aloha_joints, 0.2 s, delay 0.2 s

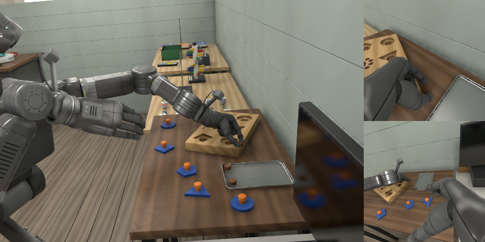R joints 81 33 -34 112 -96 79 -109, 461 -21 1096, -24 73 -64, 96 29 -2, 96, tips 15 -12 123, 21 106 124, 4 106 125, -13 107 122, -28 104 102. L joints 100 46 -95 89 42 -84 138, 674 337 893, 56 -10 -82, -18 -98 0, 7, tips 15 -31 124, 16 -62 126, 7 -44 67, -10 -41 59, -21 -40 54. Torso joints 188. Camera 878 -621 1377, -36 85 -38, 93 35 -8
[1.753, 0.804, -1.653, 1.548, 0.731, -1.467, 2.412, 0.08, 0.015, -0.031, 0.124, 0.016, -0.062, 0.126, 0.007, -0.044, 0.067, -0.010, -0.041, 0.059, -0.021, -0.040, 0.054, 1.412, 0.577, -0.598, 1.961, -1.680, 1.385, -1.900, 1.00, 0.015, -0.012, 0.123, 0.021, 0.106, 0.124, 0.004, 0.106, 0.125, -0.013, 0.107, 0.122, -0.028, 0.104, 0.102, 0.188]

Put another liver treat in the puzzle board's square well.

[1.762, 1.076, -1.662, 1.886, 0.723, -1.581, 2.501, 0.00, 0.015, -0.038, 0.123, 0.017, -0.054, 0.124, 0.007, -0.044, 0.065, -0.010, -0.042, 0.057, -0.021, -0.041, 0.052, 1.413, 0.576, -0.599, 1.959, -1.680, 1.386, -1.901, 1.00, 0.015, -0.012, 0.123, 0.021, 0.106, 0.124, 0.004, 0.106, 0.125, -0.013, 0.107, 0.122, -0.028, 0.104, 0.102, 0.188]
